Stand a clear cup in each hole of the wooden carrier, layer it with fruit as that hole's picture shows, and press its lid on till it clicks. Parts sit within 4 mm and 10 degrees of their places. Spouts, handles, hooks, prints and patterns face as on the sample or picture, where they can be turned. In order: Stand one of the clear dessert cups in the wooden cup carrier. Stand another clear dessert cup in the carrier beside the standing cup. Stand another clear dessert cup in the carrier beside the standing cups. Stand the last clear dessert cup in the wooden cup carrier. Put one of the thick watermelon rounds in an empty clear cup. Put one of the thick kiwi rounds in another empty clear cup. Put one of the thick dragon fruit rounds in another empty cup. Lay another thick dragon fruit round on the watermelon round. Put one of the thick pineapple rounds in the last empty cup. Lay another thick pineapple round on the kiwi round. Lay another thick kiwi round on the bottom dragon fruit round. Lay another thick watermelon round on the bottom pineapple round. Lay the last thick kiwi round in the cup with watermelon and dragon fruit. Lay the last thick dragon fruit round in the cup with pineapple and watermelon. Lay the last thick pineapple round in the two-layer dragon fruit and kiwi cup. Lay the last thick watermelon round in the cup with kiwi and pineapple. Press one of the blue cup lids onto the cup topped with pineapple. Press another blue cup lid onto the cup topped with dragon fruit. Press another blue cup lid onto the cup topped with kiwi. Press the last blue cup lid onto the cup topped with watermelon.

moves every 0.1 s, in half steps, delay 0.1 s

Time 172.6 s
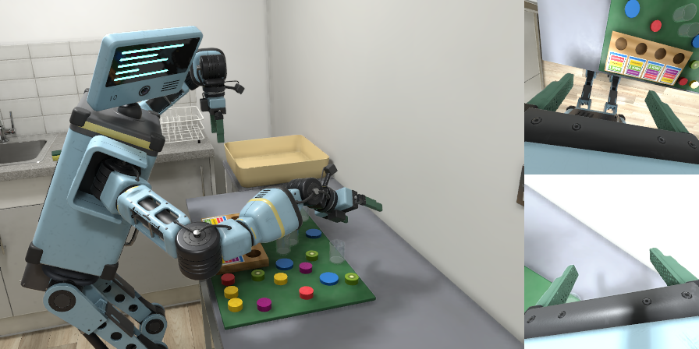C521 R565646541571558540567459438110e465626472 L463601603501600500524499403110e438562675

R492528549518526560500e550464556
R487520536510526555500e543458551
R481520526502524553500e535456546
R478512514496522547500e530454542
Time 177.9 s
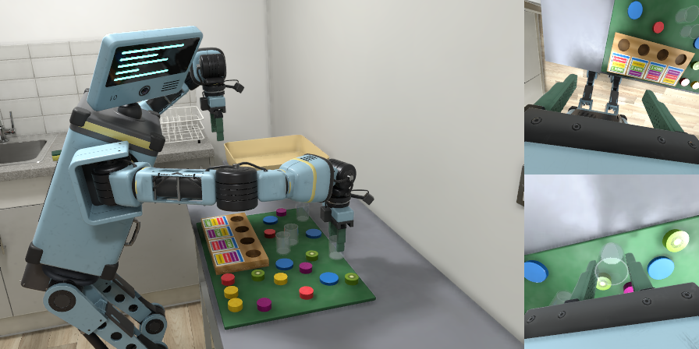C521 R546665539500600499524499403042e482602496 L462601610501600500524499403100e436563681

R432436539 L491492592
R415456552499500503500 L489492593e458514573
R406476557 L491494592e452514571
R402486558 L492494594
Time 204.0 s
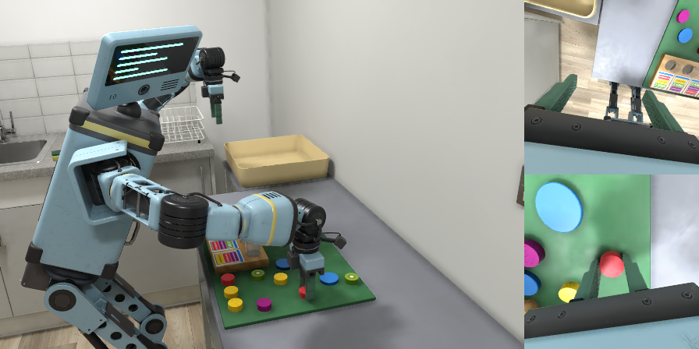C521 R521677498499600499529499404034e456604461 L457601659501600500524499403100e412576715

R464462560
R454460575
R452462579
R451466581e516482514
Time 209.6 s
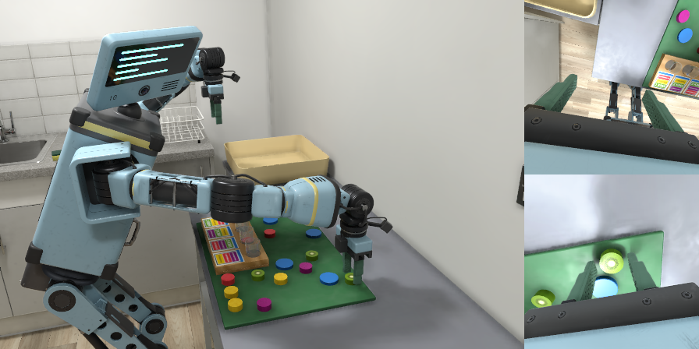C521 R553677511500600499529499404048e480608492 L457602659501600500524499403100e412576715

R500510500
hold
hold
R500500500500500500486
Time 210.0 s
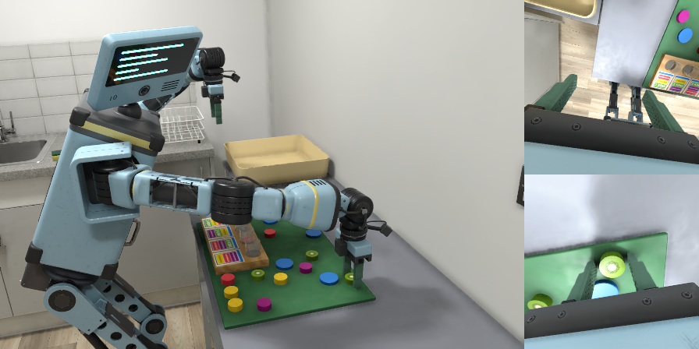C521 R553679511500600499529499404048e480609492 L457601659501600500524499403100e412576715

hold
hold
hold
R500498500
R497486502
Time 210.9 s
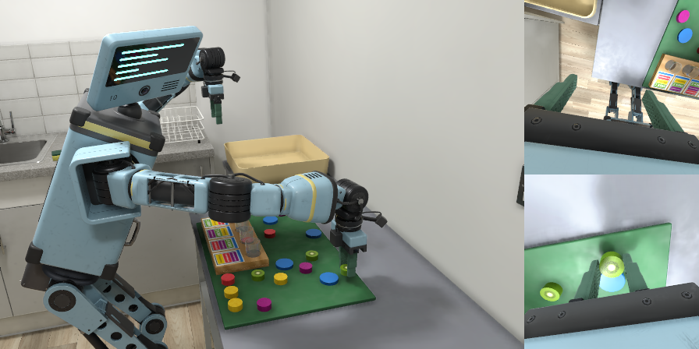C521 R547671518500600499529499404034e477605487 L457601659501600500524499403100e412576715

R430474578e488472480
R427480580e493480488
R427482580e498486497
R426482583e499482503
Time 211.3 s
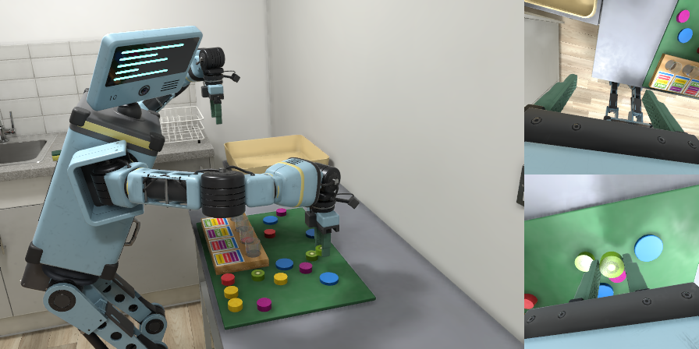C521 R532666534501600499529499404034e475600483 L457602659501600500524499403100e412576715

R426486583
R426486583
R426490583
R426488583
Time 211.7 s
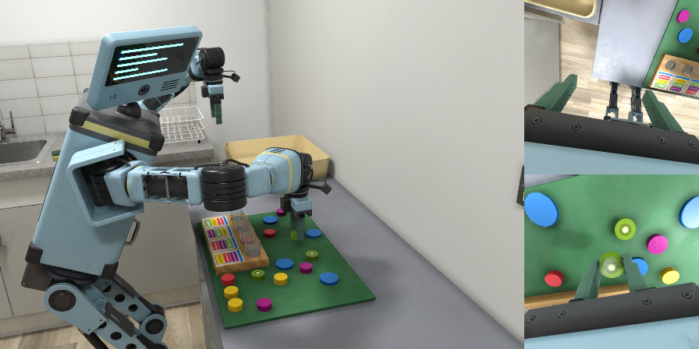C521 R516663552500600499529499404034e477597487 L457602659501600500524499403100e412576715

R428488581e516484537
R426490583e517484543
R426490583e519484554
R427492580
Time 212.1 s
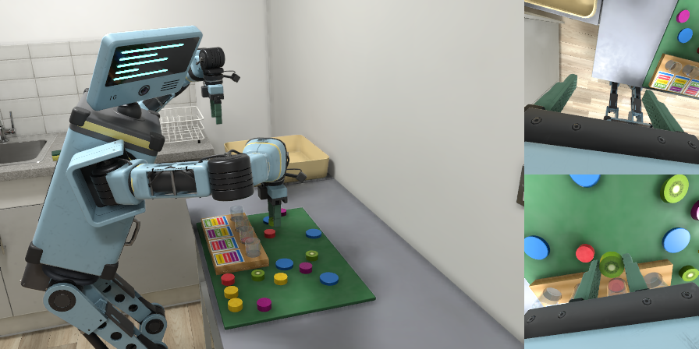C521 R501661570501600499529499404034e481594496 L457601659501600500524499403100e412576715

R427494580
R427494580
R426496583e515490578
R429500579e510486578
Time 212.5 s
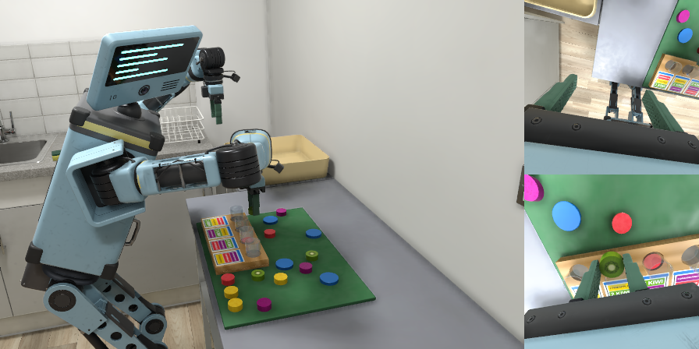C521 R485660587500600500529499404034e484592511 L457602659501600500524500403100e412576715

R436502572
R452508552
R472512531
R488508514
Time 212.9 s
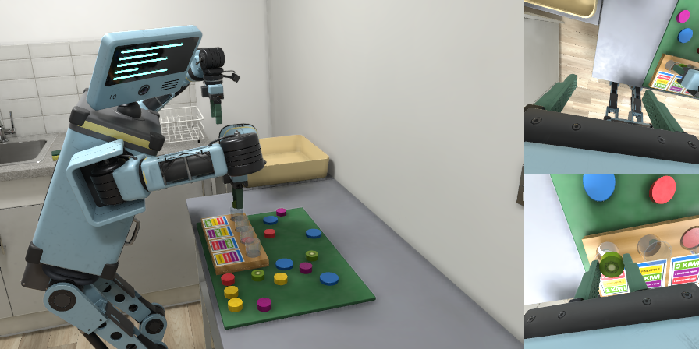C521 R474661599500600500529500404034e485592524 L457602659501600500524499403100e412576715

hold
hold
hold
R500504500
R500510500
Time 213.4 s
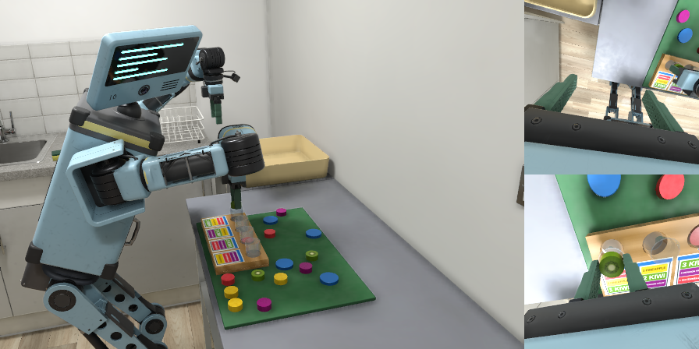C521 R474662600500600500529500404034e485592524 L457601659501600500524499403100e412576715

hold
hold
hold
R500500500500500500513
hold
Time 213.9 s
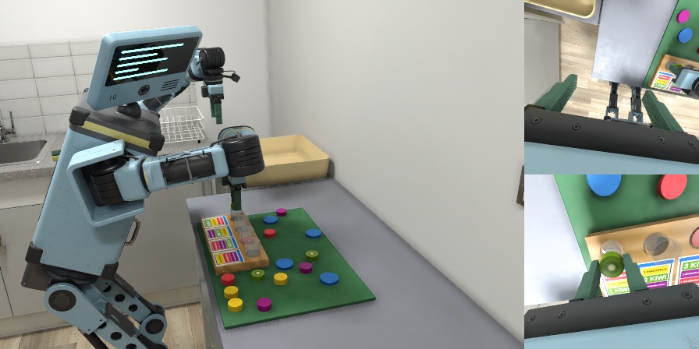C521 R474663600500600500529500404034e486593525 L457601659501600500524499403100e412576715

hold
hold
R503496501
R510486505
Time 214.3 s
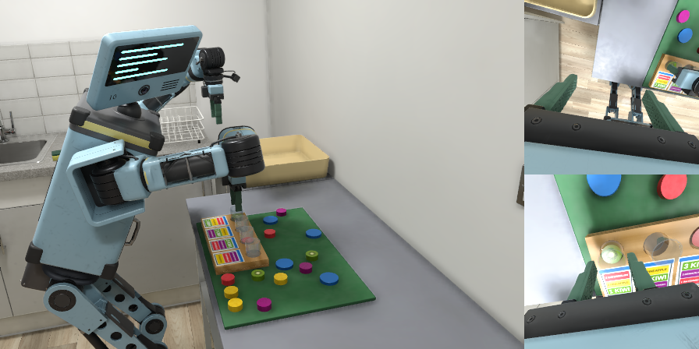C521 R474663600500600500529500404047e486593525 L457601659501600500524499403100e412576715

R530486515
R556494527
R573510535
R581520540e501516539
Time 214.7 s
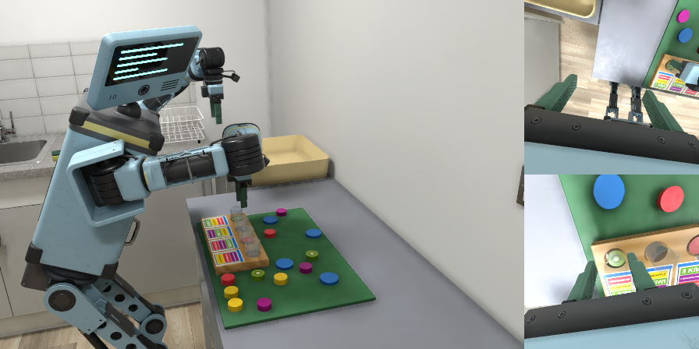C521 R483661604500600500529500404047e486594528 L457601659501600500524499403100e412576715

R582528539
R582530539
R578534539
R574534537
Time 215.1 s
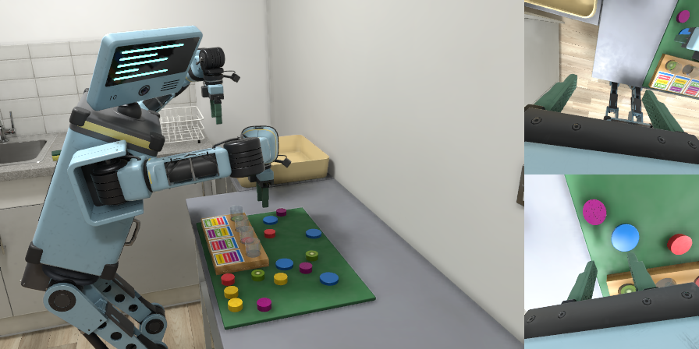C521 R500667612500600499529500404047e485600539 L457601659501600500524500403100e412576715

R563532530
R540526520
R520516509
R507508503
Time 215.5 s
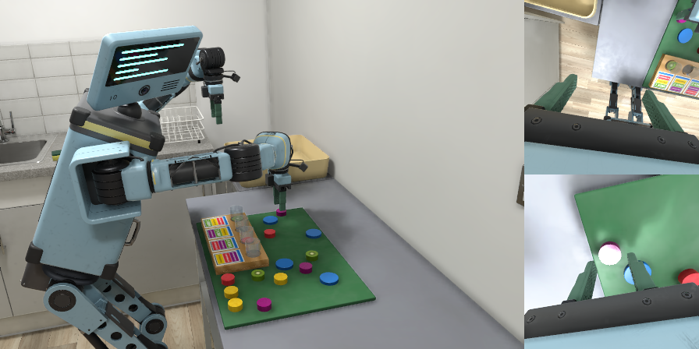C521 R511673617500600499529499404047e484605546 L457602659501600500524499403100e412576715

hold
hold
hold
R500512500e499500503
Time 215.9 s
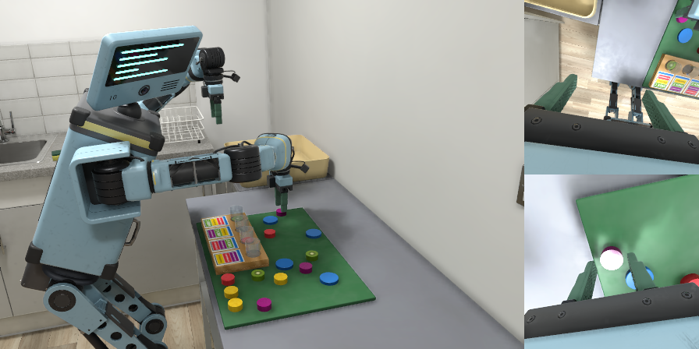C521 R511674618500600499529499404047e484606546 L457601659501600500524499403100e412576715

R500524500e499508503
R498524501e499510503
R498518501
R500508500
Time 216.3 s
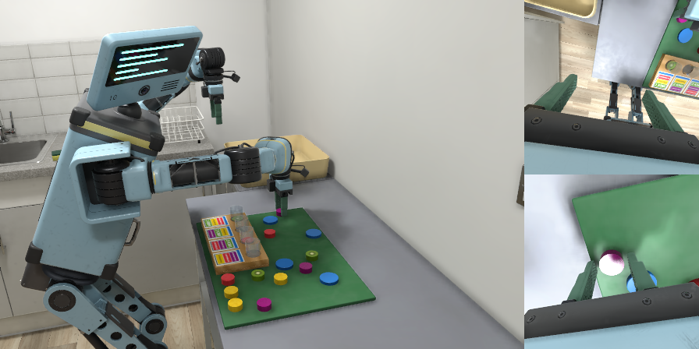C521 R511678618500600500529499404047e484607547 L457601659501600500524499403100e412576715

hold
R500500500
R500500500500500500486
hold
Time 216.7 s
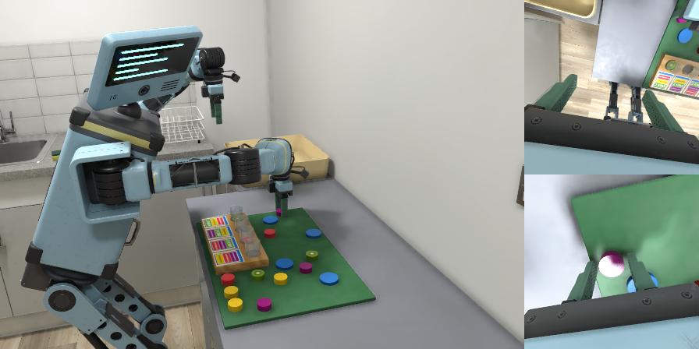C521 R511678618500600499529499404040e484607547 L457601659501600500524499403100e412576715

hold
hold
R496494498
R493484493
R483472480
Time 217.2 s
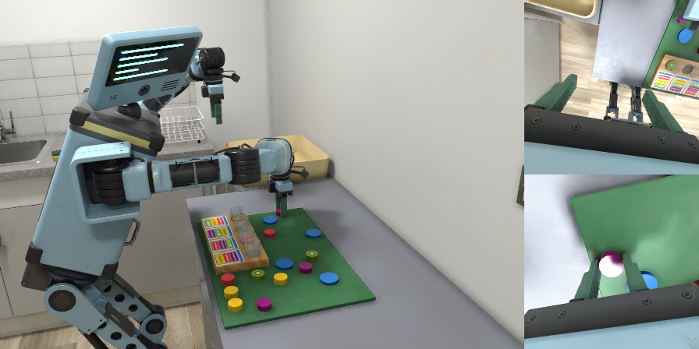C521 R511678617500600499529499404034e484606546 L457602659501600500524499403100e412576715

R466464460
R451458443
R446458435e507458423
R443458434
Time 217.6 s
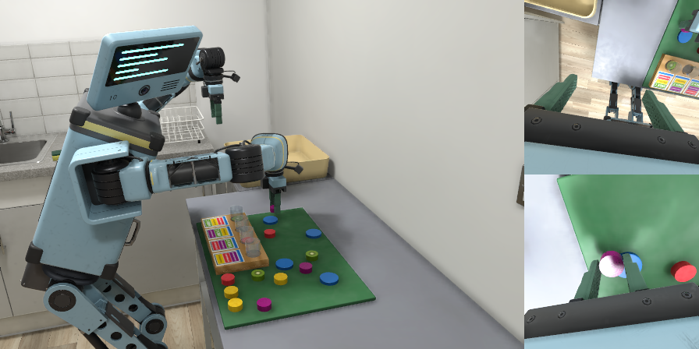C521 R503670608501600500529500404034e486599532 L457602659501600500524499403100e412576715

R441462433
R441464430
R440466429
R441474430e488478430
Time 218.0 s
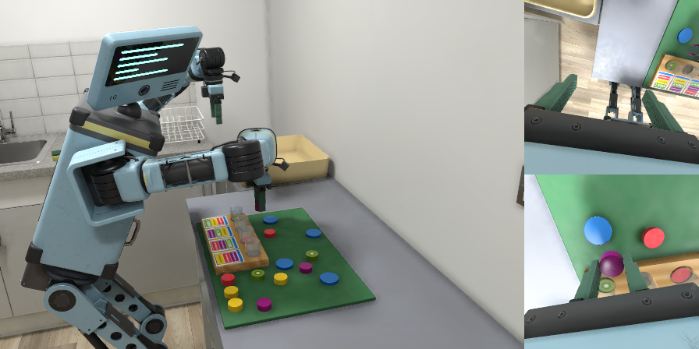C521 R491662594501600500529500404034e485593515 L457602659501600500524499403100e412576715

R442486432e485480434
R453500446
R471514468
R489516486
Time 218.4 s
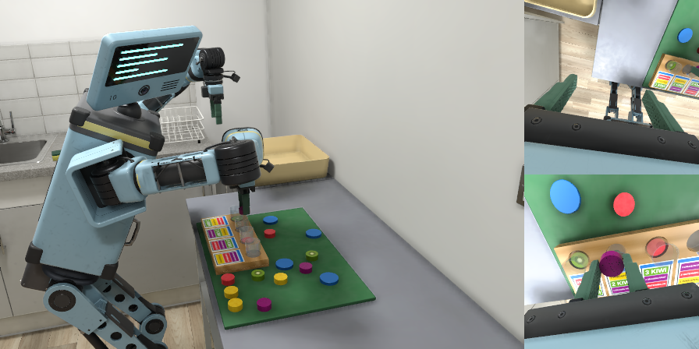C521 R480659581501600500529500404034e483591505 L457602659501600500524499403100e412576715

hold
R500502500
hold
hold
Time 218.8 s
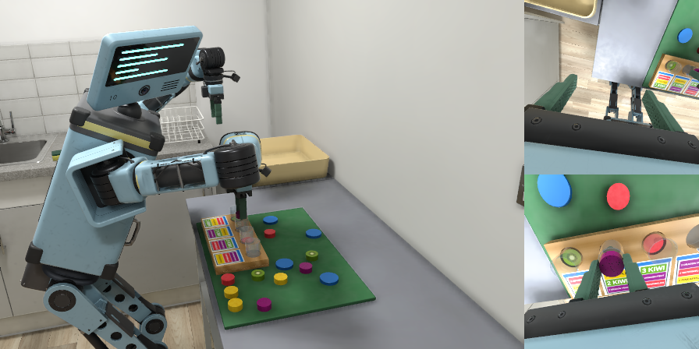C521 R479661580500600500529500404034e483592504 L457601659501600500524499403100e412576715

R500506500
R500512500
hold
hold
R500500500
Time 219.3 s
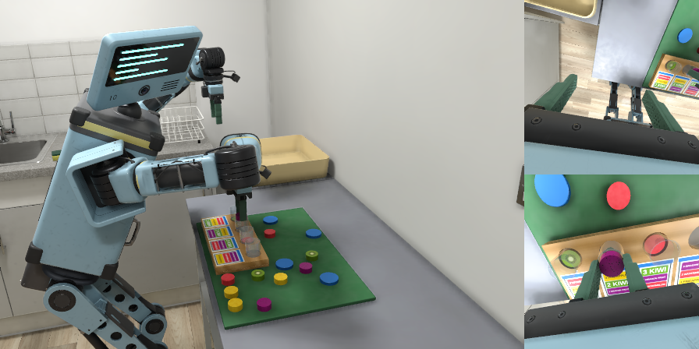C521 R479663580500600500529500404034e483593504 L457601659501600500524499403100e412576715

hold
R500500500500500500514
hold
hold
hold
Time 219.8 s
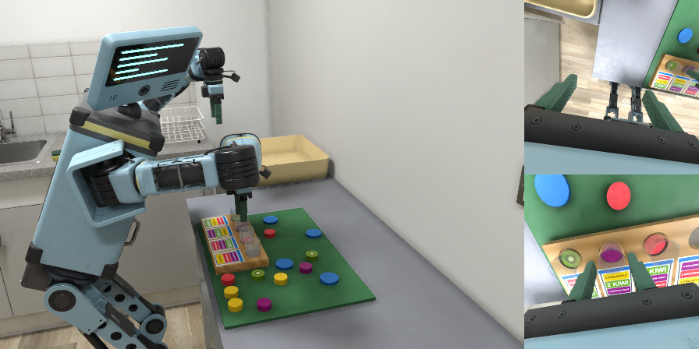C521 R479663580500600500529500404048e483593504 L457601659501600500524499403100e412576715

hold
R506492491
R516484481
R536486459
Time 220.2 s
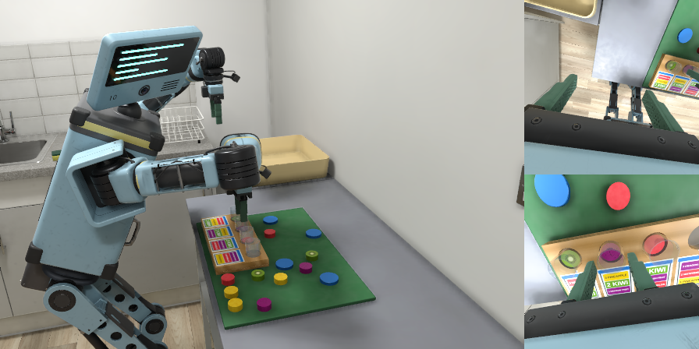C521 R480662579500600500529500404048e482592502 L457602659501600500524499403100e412576715

R554494439
R564502424e475508433
R569508421e474508438
R569512421e474514441
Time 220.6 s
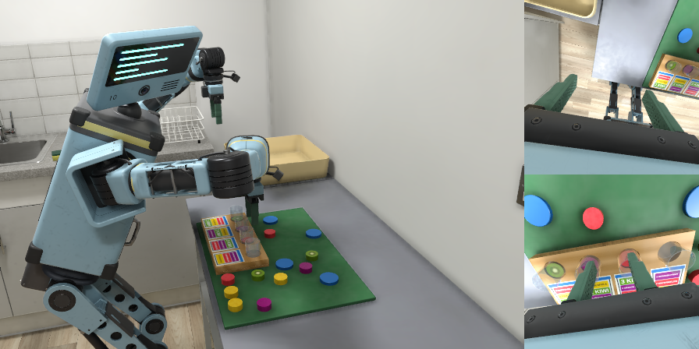C521 R491661566500600500529500404048e477594489 L457602659501600500524499403100e412576715

R569516421e475514452
R567520422
R569520421
R566526420
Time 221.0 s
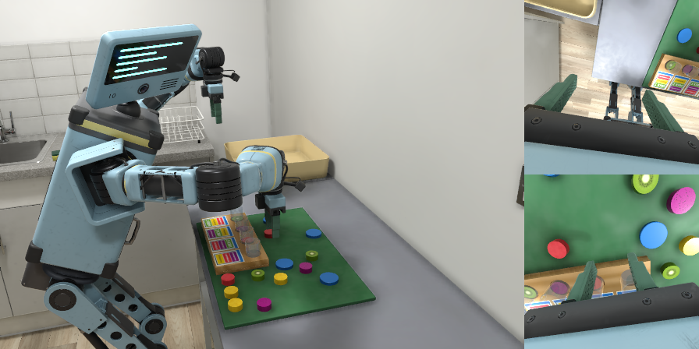C521 R506664548500600500529500404048e472598479 L457601659501600500524499403100e412575715

R568522423
R563524426
R559526431e493508488
R543524451
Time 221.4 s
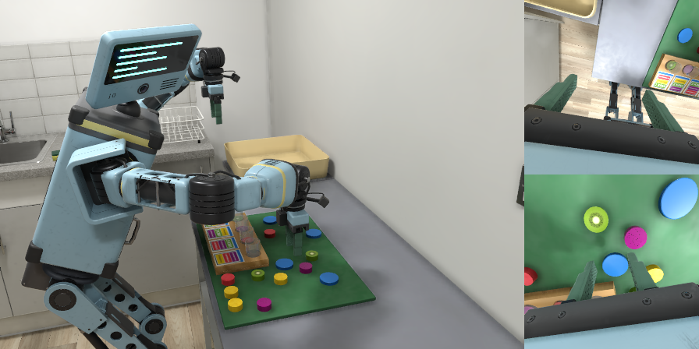C521 R520670532499600499529500404048e470601475 L457601659501600500524499403100e412576715

R524520474
R509510492
hold
hold
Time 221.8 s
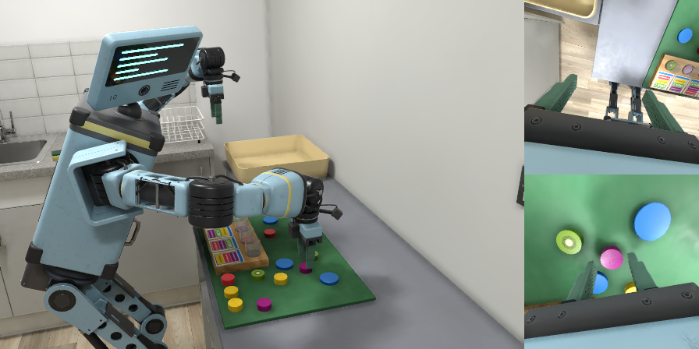C521 R524673526500600499529499404048e470602475 L457601659501600500524499403100e412576715

R500500500
R500502500
R500514500
R500524500
R500524500
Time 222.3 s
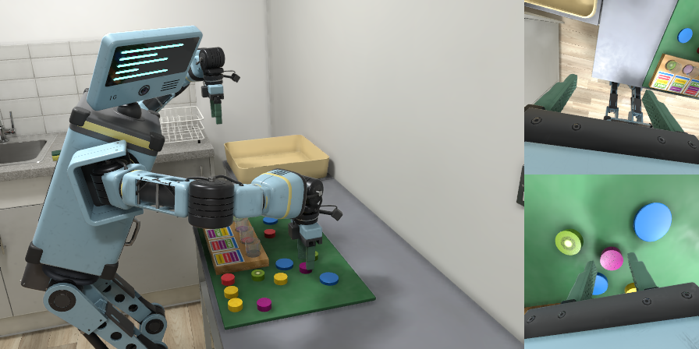C521 R524675526500600499529499404048e470603475 L457601659501600500524499403100e412576715

R498518501
R498512501
hold
hold
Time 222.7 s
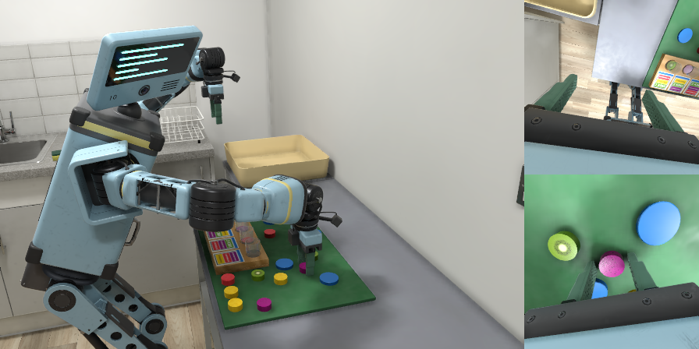C521 R524679527500600499529499404048e470604475 L457601659501600500524499403100e412576715

R500498500500500500486
hold
hold
hold
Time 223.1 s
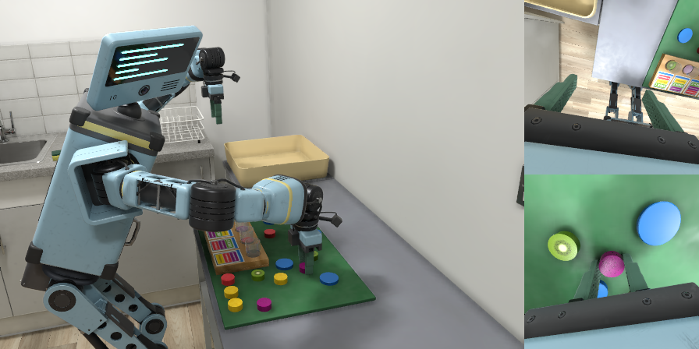C521 R524679527500600499529499404034e470604475 L457601659501600500524499403100e412576715

R500498500
R498488504
R488476512
R467464527
R446458542
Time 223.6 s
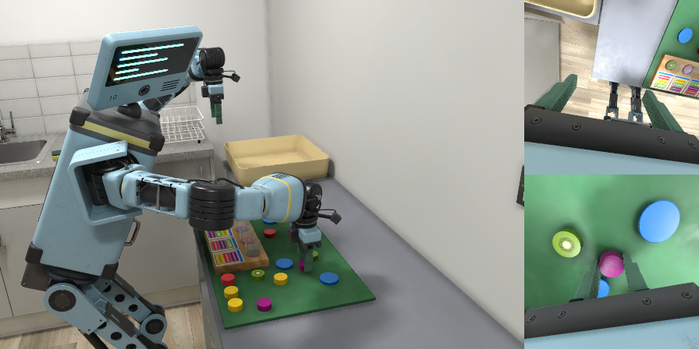C521 R523675528500600499529499404034e469602474 L457601659501600500524499403100e412576715

R435456554e496476498
R430458559e500472504
R428460563
R426462564
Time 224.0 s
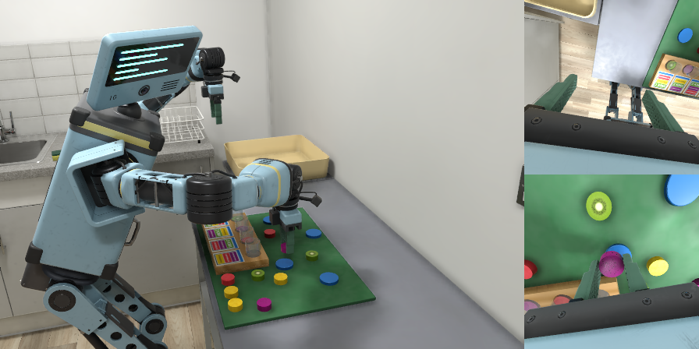C521 R509666540501600499529499404034e469597475 L457601659501600500524499403100e412575715

R424468563
R424472563
R425484562e521480534
R432496558
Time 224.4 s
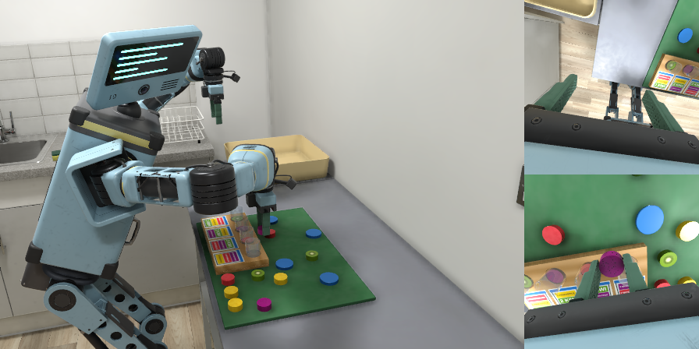C521 R492659554501600499529499404034e473594481 L457601659501600500524499403100e412576715

R452508541
R476516522
R491516505
hold
